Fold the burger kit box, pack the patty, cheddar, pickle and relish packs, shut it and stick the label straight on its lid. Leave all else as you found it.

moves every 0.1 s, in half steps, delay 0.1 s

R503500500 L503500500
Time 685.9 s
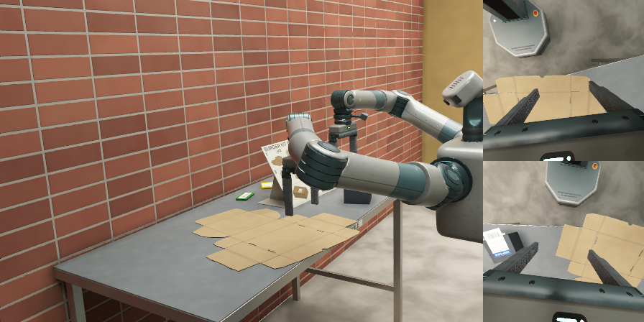C511 R594607701500600500432500426128e662552749 L541616611500600500432500426128e544563528

R503498500 L503498500
R503490500e500490500 L503490500e499488501
R501478499e500476500 L503478500e500476500
R501462499e500460500 L501462499e500460500
R501448499e500450500 L501448499e500448500
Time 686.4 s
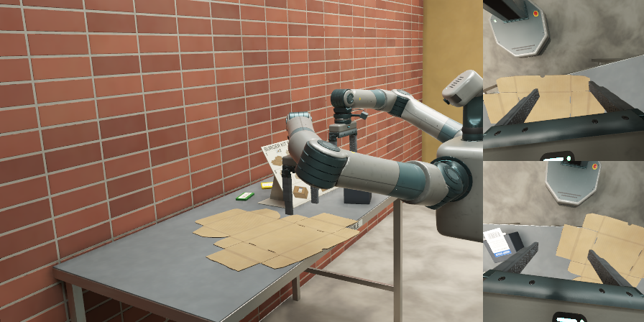C511 R594605701500600500432500426128e662550749 L542615611500600500432500426128e544562528

R503436500e500440497 L501436499e500440503
R503434500e500438497 L503432500e500438503
R503436500e501440499 L503436500e500440503
R503440500e500442500 L503440500e500442503
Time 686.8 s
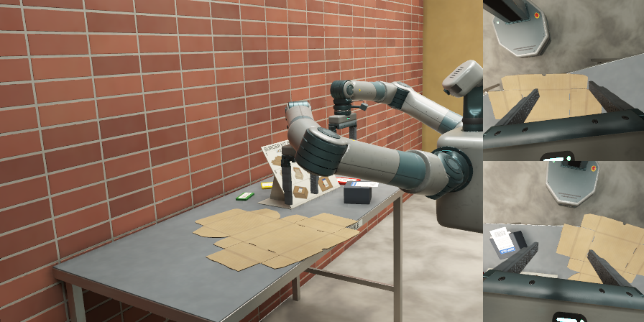C511 R593595701500600500432500426128e662540748 L541605611500600500432500427128e544551528

R503442500e500442500 L503442500e499442501
R503442500e500442500 L503440500e499440501
R504444499e500442500 L503442500e500440500
R504446499e499444501 L503446500e500442500
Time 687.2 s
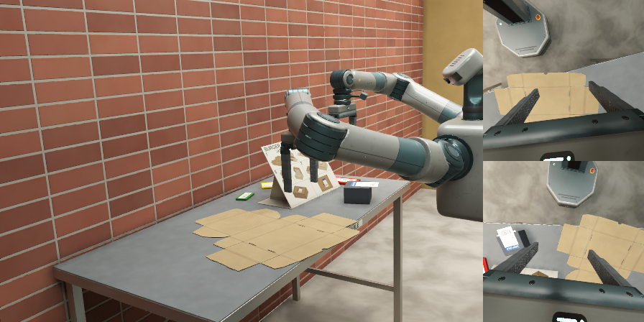C511 R593587701500600500432500426128e662533748 L541597611500600500432500426128e544545528

R503442500e500442500 L503442500e500440500
R503444500e500442500 L501444499e500442500
R503442500e500442500 L501442499e500442500
R503444500e500444500 L503442500e499442501
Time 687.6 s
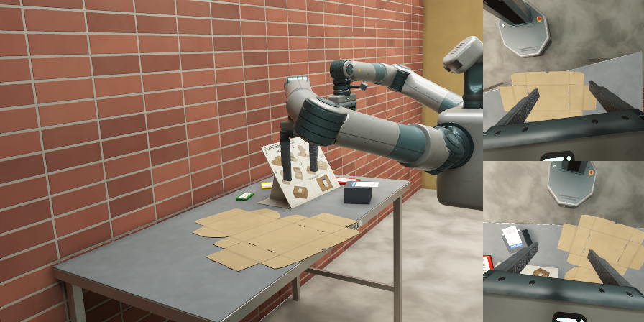C511 R594578701500600500432500426128e662524748 L541588611500600500432500426128e544536528

R501444499e500444500 L503444500e499442501
R501444499e500444500 L503444500e499442501
R503446500e500444500 L503444500e500442500
R503446500e500444500 L503444500e500442500
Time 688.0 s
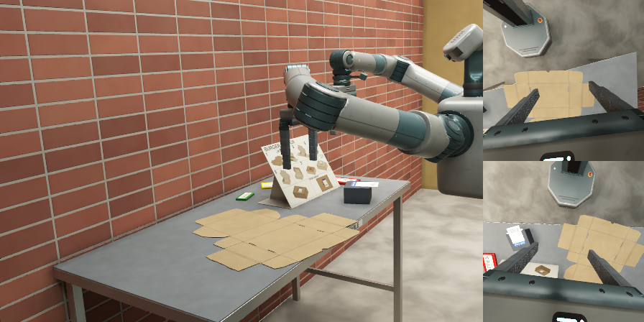C511 R593569701500600500432500426128e662515748 L541579611500600500432500426128e544527528

R503446500e500446500 L503446500e500444500
R503450500e499448501 L503450500e500446500
R503458500e498452504 L504458499e499450499
R504472499e498464504 L504470499e499462499
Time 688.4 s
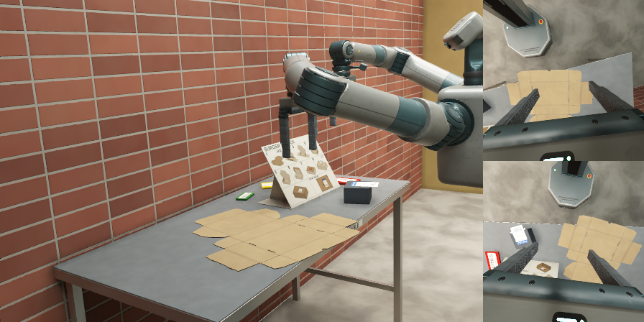C511 R593561701500600500432500426128e662507748 L541570611500600500432500426128e544518528

hold
L501494499
R501498499
hold
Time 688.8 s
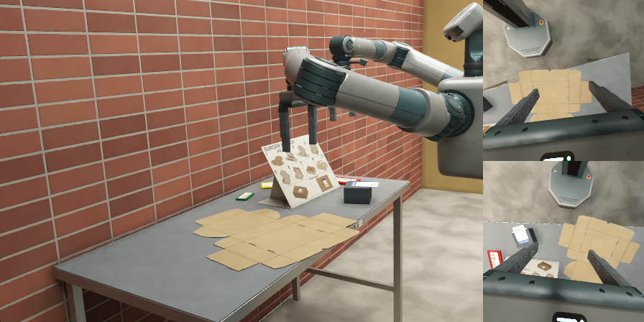C511 R594557701500600500432500426128e662502749 L542567611500600500432500426128e544514528

L503500500
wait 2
R503500500 B500501500
B499507498
B499517496
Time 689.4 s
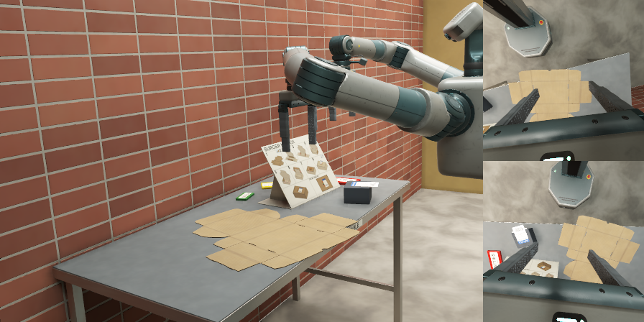C511 R593557701500600500432500426128e662502749 L541567611500600500432500426128e544514528

B498527494
B498536493
B497544491
B497551489
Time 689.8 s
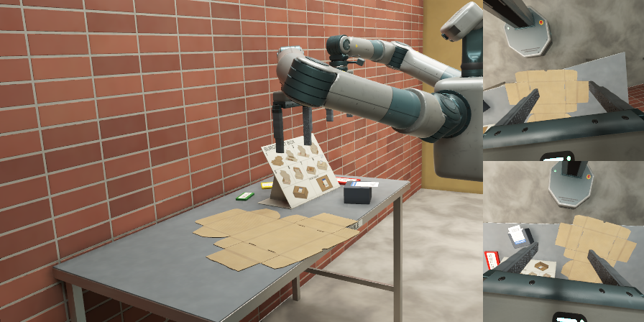C511 R587557693500600500431500428128e656502738 L534567605500600500431500428128e533514519

B496557487
B496562487
B496565486
B496566486
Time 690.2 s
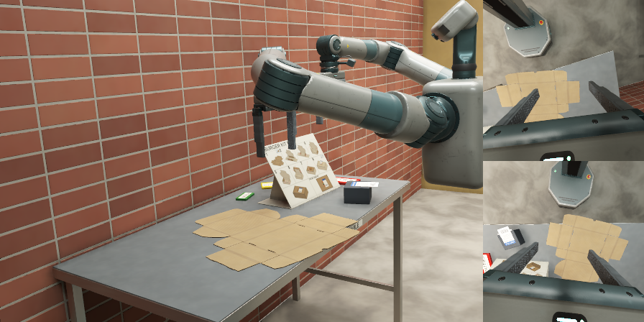C511 R577557680500600500429500430128e648502724 L520567593500600500429500430128e518514509

B496565486
B496563486
B496560487
B496556488
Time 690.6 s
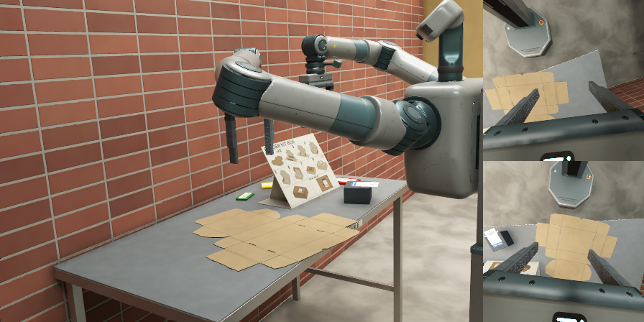C511 R562557663500600500426500433128e635502704 L502567578500600500426500433128e497514495

B497549489
B497542491
B497533493
B498524495
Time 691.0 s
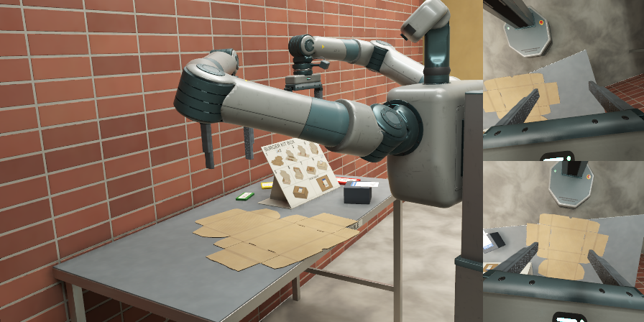C511 R550557650501600500424500435128e625502689 L487567568500600500424500435128e480514485

B499513497
hold
hold
hold
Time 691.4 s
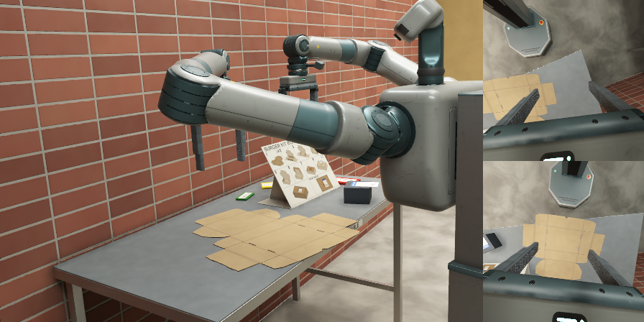C511 R546557646501600500423500436128e621502685 L483567564500600500423500436128e475514482

hold
hold
hold
R504502499
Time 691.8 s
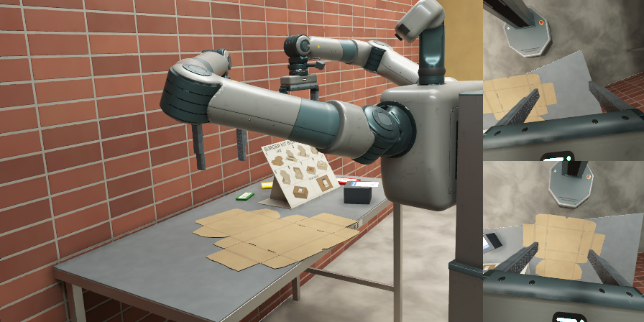C511 R547557646500600500423500436128e621502685 L483567565500600500423500436128e475514482

R504504496499504501500
R502508490496506501500
R499510484493510501500
R498514480490514501500
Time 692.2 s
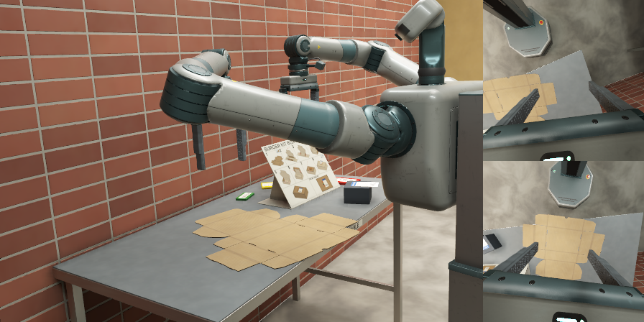C511 R547557646500600499422500437128e621502685 L483567565500600500423500436128e475514482

R497516473487518501500e501508504
R497520467484522503500e503510506
R495522462481526503500e504512507
R495524456480530502500e504514507
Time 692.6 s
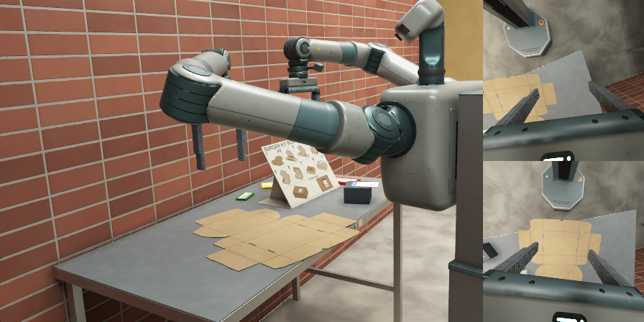C511 R546560642499600492416495446128e622504686 L483567565500600500423500436128e475514482

R494524452476534500500e502516509
R494524446472538499500e502518509
R492524440470542497500e502524511
R493526436466546495500e505524512
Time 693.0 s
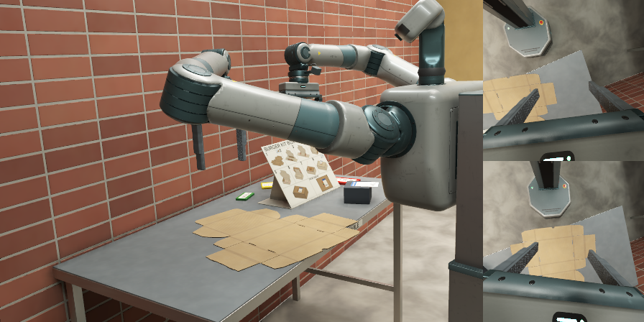C511 R545563635497598482409490460128e622506687 L483567565500600500423500436128e475514482

R492524432464550492500e502526511
R491522427461554490500e506526513
R491518425458558487500e504530513
R491514422456562481500e508530515
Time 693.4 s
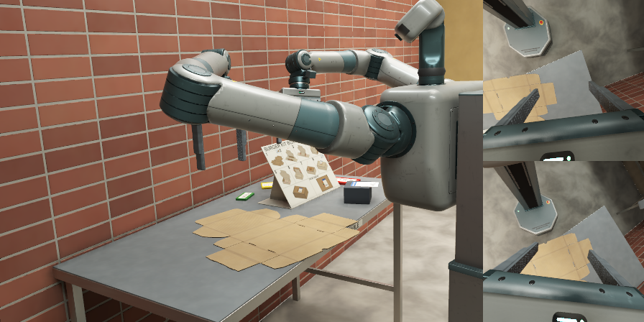C511 R543567625493594466402488487128e622509688 L483567565500600500423500436128e475514482

R491510422453564478500e508532515
R488506422449568473500e508534515
R487502423446570468500
R485498424444572462500
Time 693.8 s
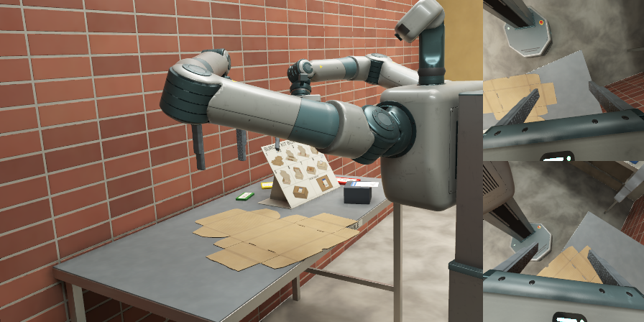C511 R541569613488585448402500522128e623514690 L483567565500600500423500436128e475514482

R484494428443572457500
R481490431439574453500
R479488438436574447500
R476486444435574443500
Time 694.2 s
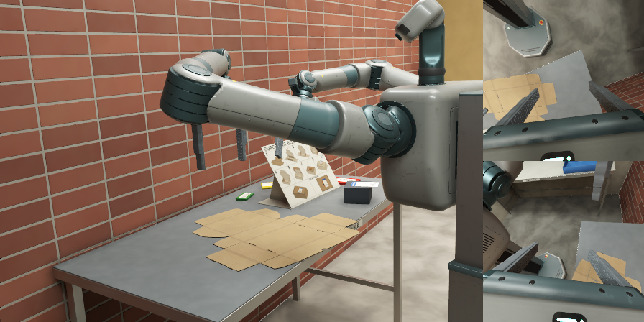C511 R538568602481569430421531552128e624519692 L483567565500600500423500436128e475514482

R474484453432574437500e509546513
R468484462431574433500e509546513
R466486471427574428500e513548515
R463488480424574425500e515542513
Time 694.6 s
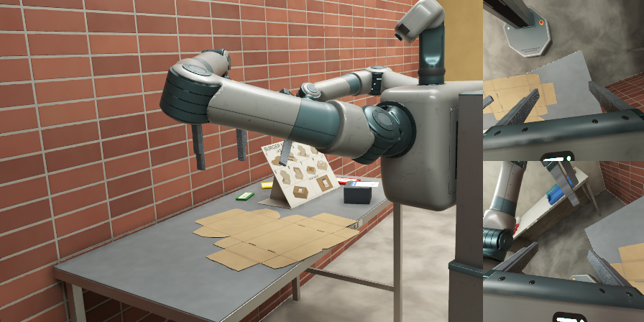C511 R534566594470550419461571559128e625525694 L483567565500600500423500436128e475514482

R459490491423574424500e512542511
R452496503420574424500
R441500515419576425500
R432506529420578429500
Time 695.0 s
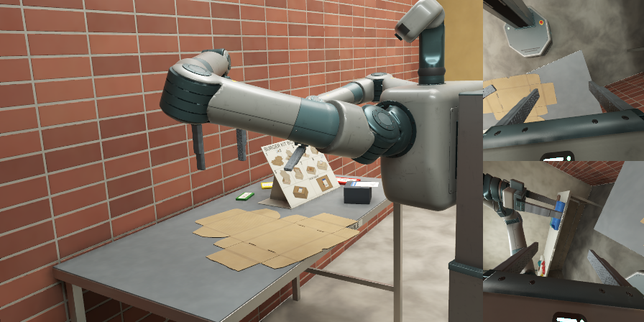C511 R528564592454532417514595529128e627531696 L483567565500600500423500436128e475514482

R421514541424578437500
R414520554428576447500
R409530566432576454500e476538495
R410540576436576459500e472544493
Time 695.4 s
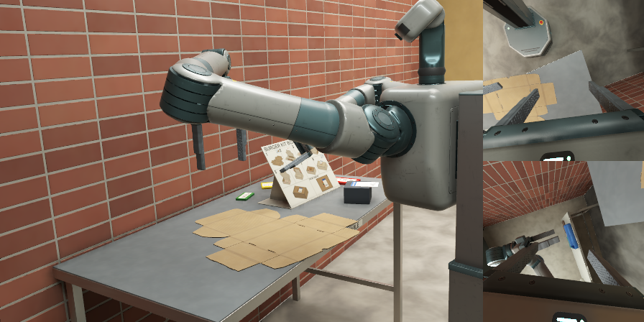C511 R516565597431520430549584477128e627535696 L483567565500600500423500436128e475514482

R416550584438576461500e465538488 L503500500
R426562588440576463500e465546488
R439574593441576464500e464546487
R454584595445574466500e464548484
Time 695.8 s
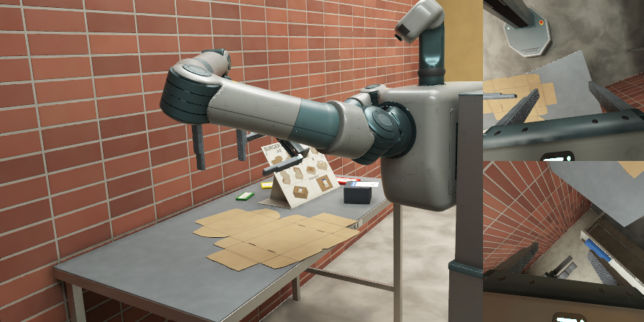C511 R502571609412518455546557432128e622542695 L483567565500600500423500436128e475514482

R470592595449574468500e468548486
R484598593453572469500e465542483
R500602589456570472500e467542481
R514604584460568474500e470544481
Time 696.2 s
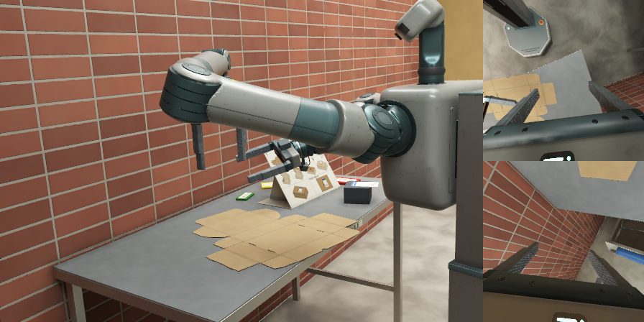C511 R495587625404527489518523404128e616551692 L483567565500600500423500436128e475514482

R526602579465568473500e471540483
R536600573469564474500e473540482
R546596566473562476500e471536480
R552590561477560478500e475536482
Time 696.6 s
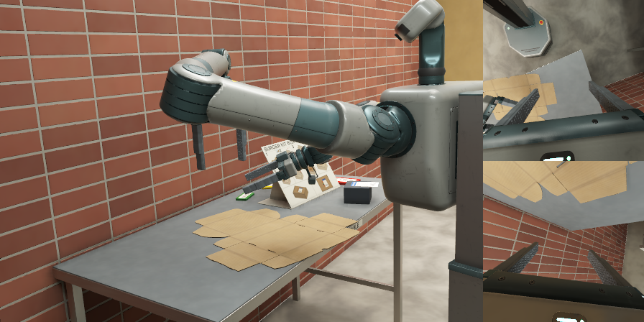C511 R498601636409539512489505401128e613556690 L483567565500600500423500436128e475514482

R558584552480556481500e477538480
R561576547484554482500e478534482
R563570540487550482500e480530483
R563562534490546482500e480526483
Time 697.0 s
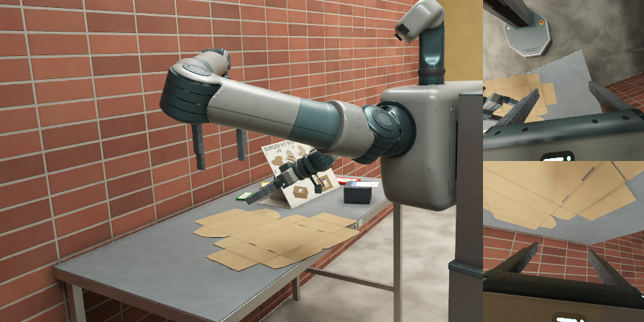C511 R506614645421551533459497409128e610562688 L483567565500600500423500436128e475514482

R562554530492542485500e484526485
R561548526494538487500e485522487
R557542521495534488500
R551534518496530490500
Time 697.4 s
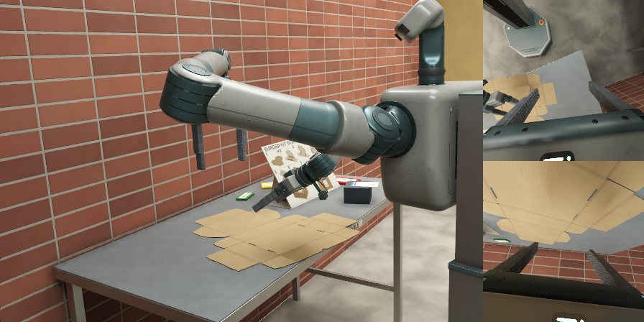C511 R515623650435559547439496421128e608566686 L483567565500600500423500436128e475514482

R546528515498526491500
R540524512499522493500e492514491
R533518510500518494500
R528514507502514496500
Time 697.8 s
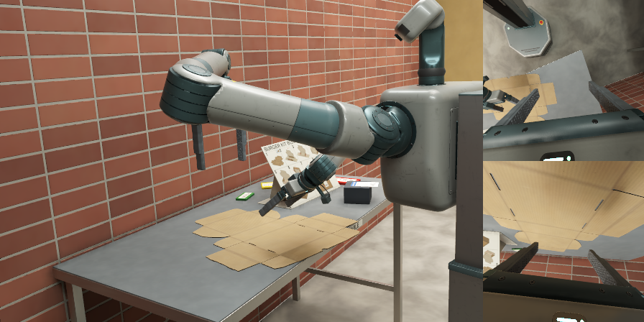C511 R522628653445563555428498431128e607569684 L483567565500600500423500436128e475514482

R520510504500510497500
hold
R508504500
hold
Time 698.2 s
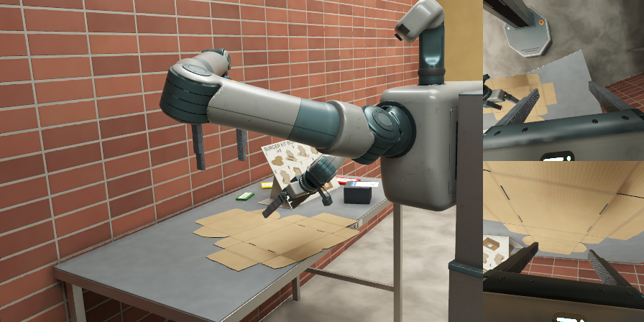C511 R526629654450564558424500435128e606571683 L483567565500600500423500436128e475514482

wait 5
R504502499
hold
hold
R503500500
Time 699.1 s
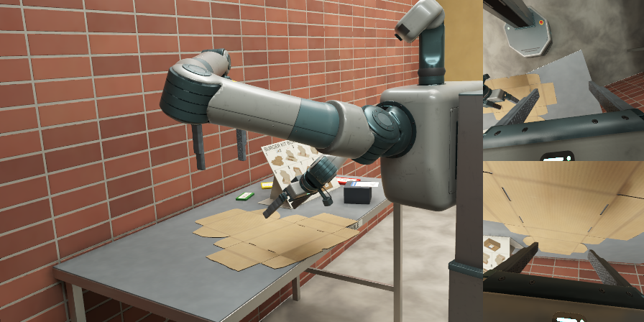C511 R526630654450564558424500436128e606571683 L483567565500600500423500436128e475514482

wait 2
R503538500500500500492e500518494 L494532532500500500460
R503576500e502540487 L484562563500500500460
R503604500501500499500e504556483 L477590591500500500460
R501606501e505558482 L472600603500500500460
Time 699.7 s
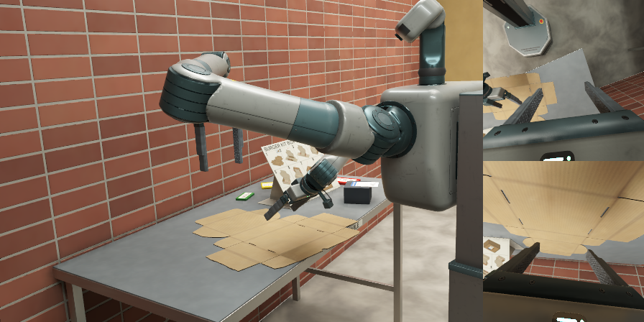C511 R526633654451564559423500436120e606573683 L482570568500600500423500436093e474513485

R503592500e507554483 L473604605501500501460
R503578497e506546486 L473604605501500501484
R504566499e505538488 L472604606
R504556496e503530489 L471604608
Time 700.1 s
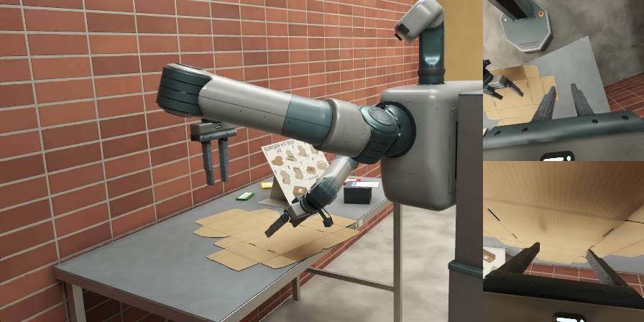C511 R526650654451564559423501436120e607583679 L477587586501600499423500436040e469513505

R506548497 L471604608
R506542495 L471604608
R506530497 L473604608
R507530496 L472606609
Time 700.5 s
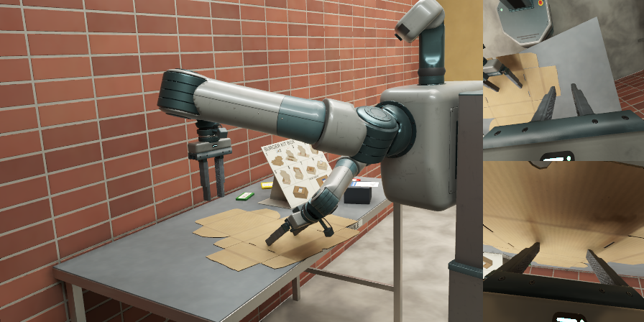C511 R526655654450563559423500436120e607586678 L473601600501600499423500436040e467516518

L469608612e501550618
L469608612e507554618
L469606609e512558618
L469606609e518564616
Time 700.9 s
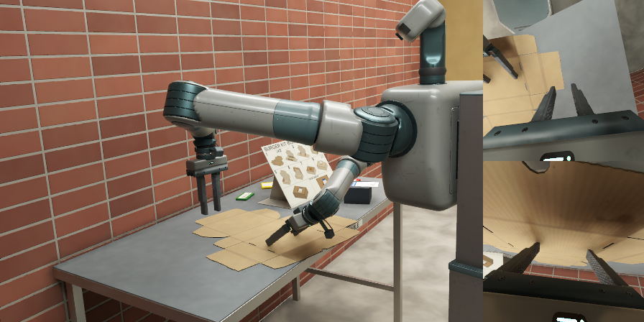C511 R526655653449562560424500436120e607586678 L469617616501600499423500436040e467524537

L469604609503498503500
L471604608
L475604595
L482606578
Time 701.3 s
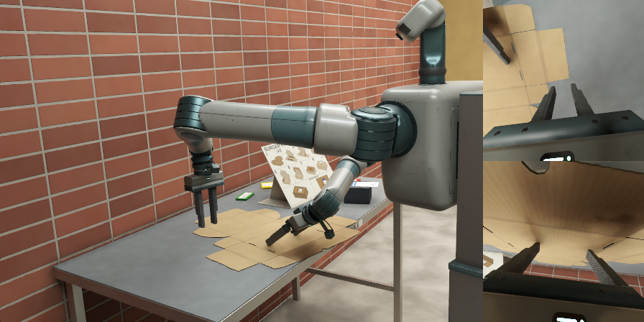C511 R526655653449561560423500436120e607587678 L464633633501600499423500436040e470534555

L489604553
L495596534e522564545
L499570517
hold
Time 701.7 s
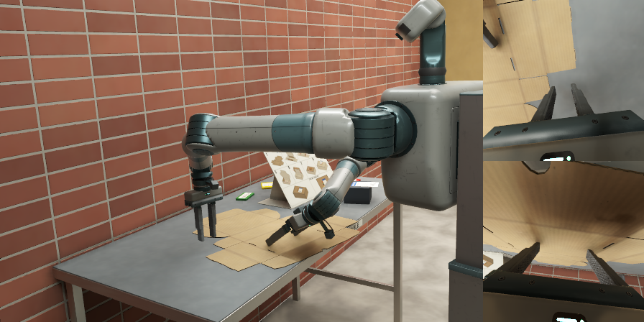C511 R526655653449561560423500436120e607587678 L462649643500600499424500436040e474547567

hold
hold
hold
hold
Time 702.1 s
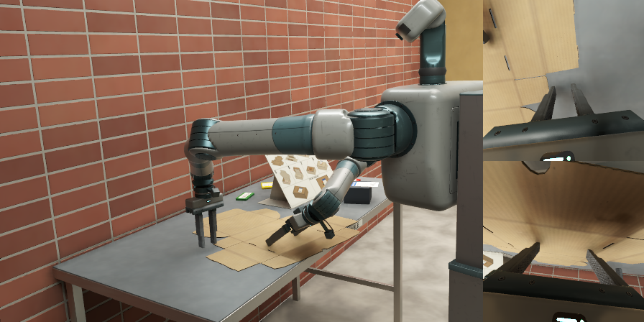C511 R526655653449561560424500436120e607587678 L462653644500600500424500436040e475550569

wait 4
L500512503
L501520504
L503528506
L503530506
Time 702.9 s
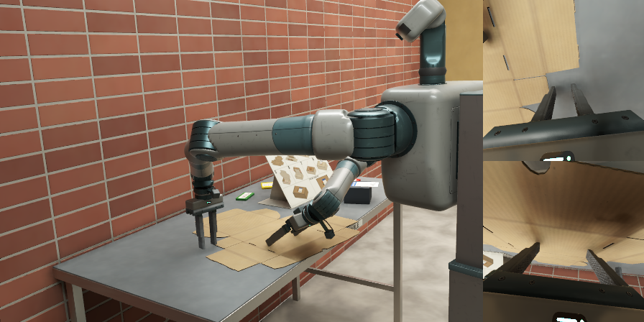C511 R526655653449561560424500436120e607587678 L462655644500600500424500436040e475550569

L505524506
L508516506
L511506509
L512502511
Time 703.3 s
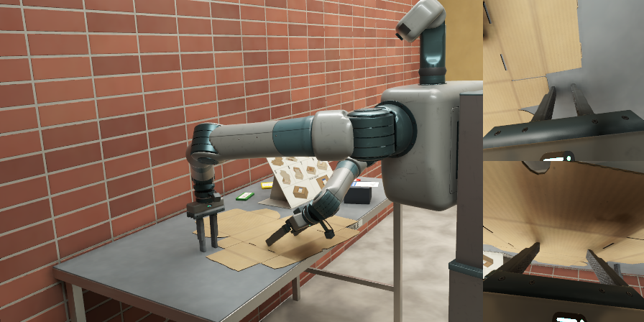C511 R526655653449561560424500436120e607587678 L462658645500600500424500435039e476553570

L512494511
L510484508501500499500
L510470508505500493500
L512460511511500488500
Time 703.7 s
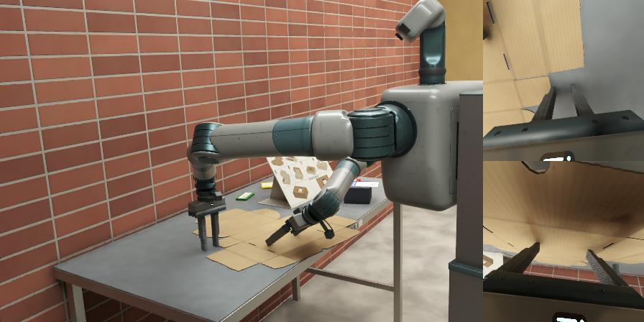C511 R526655653449561560424500436120e607587678 L463656646500600500424500435039e477553571

L518460514518500478500e479490462
L522464518526500469500e476502449
L527472521532500463500
L530478524533500459500
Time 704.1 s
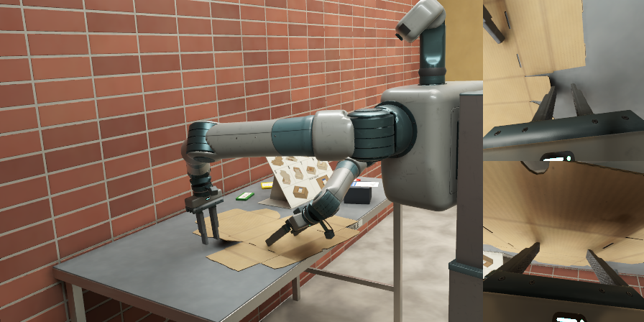C511 R526655653449562560424500435120e607587678 L465650647510599509424513436038e474551566

R507530502 L531486526535502458500
L530488524535502458500
L516486512535500458500
L504482499535500458500
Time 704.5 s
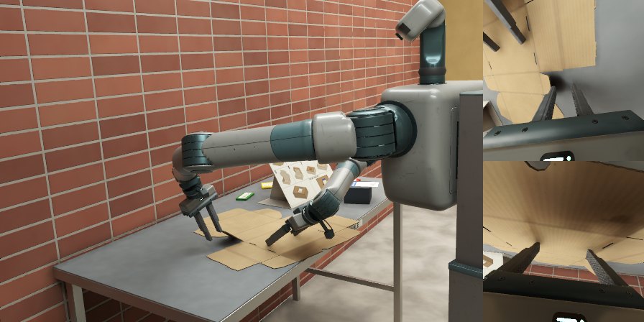C511 R526655653449562560424500436120e607586678 L468647650531592526430540441039e471556557

L496496493533500459500
L494510497535500461500
L514524512533500462500
L534528531530498468500e521574508
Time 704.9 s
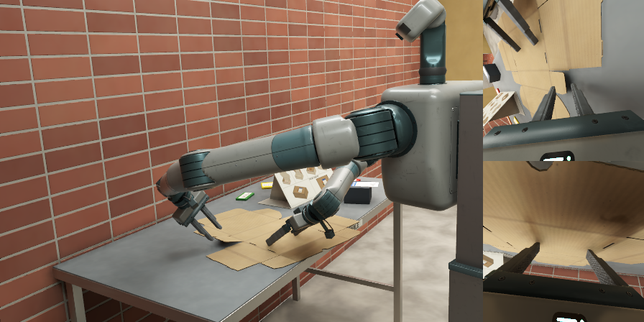C511 R526655653449561560423500436120e607586678 L469646650549577540441564450040e470567550

L554524545524498473500e522560521
L560516551519498480500
L546508539
hold
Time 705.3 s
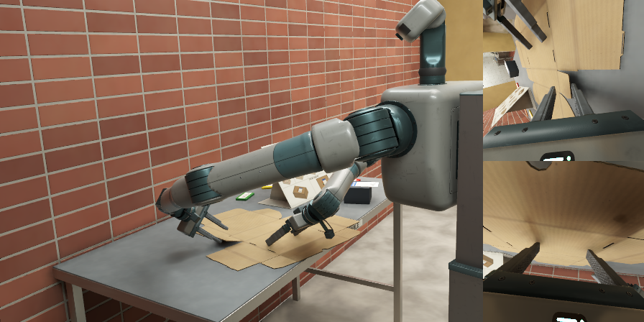C511 R526655653449561560424500436120e607587678 L476649656559563550451577459040e473577552

L514502512
hold
L503504503
hold
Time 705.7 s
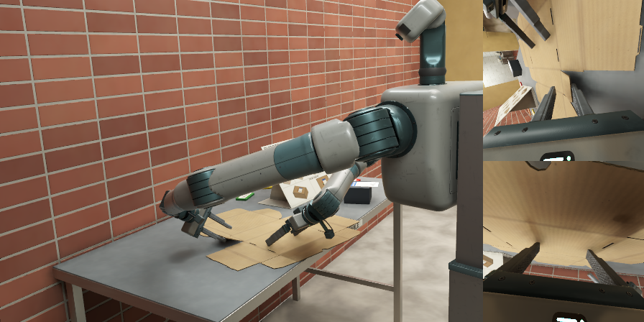C511 R526655653449561560424500436120e607587678 L478649658560562551453579460040e474579553

hold
L500502500500500500472
hold
hold
hold
